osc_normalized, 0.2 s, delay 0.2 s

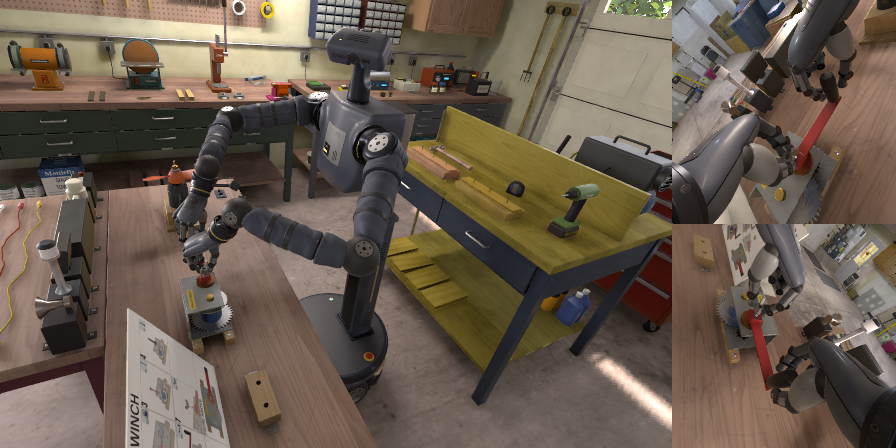R 581 59 141, 0 0 -100, 71 71 0, 25, tips 15 26 125, 24 66 125, 6 66 126, -9 40 66, -22 39 59. L 583 201 150, -2 0 -100, -87 50 2, 11, tips 15 -32 124, 24 -58 126, 7 -58 126, -10 -43 56, -22 -42 51. Base. Camera 678 1021 821, -43 -73 -54, -89 45 11

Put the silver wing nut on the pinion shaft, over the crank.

[0.000, 0.000, 0.000, 0.000, 0.000, 0.000, 0.90, 0.000, 0.007, -0.010, -0.005, 0.007, -0.004, 0.000, 0.007, -0.010, 0.000, 0.000, -0.007, 0.000, 0.000, 0.000, 0.001, 0.001, -0.008, 0.000, 0.000, 0.000, 1.00, 0.005, -0.009, -0.002, 0.000, 0.000, 0.000, 0.000, 0.000, 0.000, 0.000, 0.000, 0.000, 0.000, 0.000, 0.000, 0.000, 0.000, 0.000]
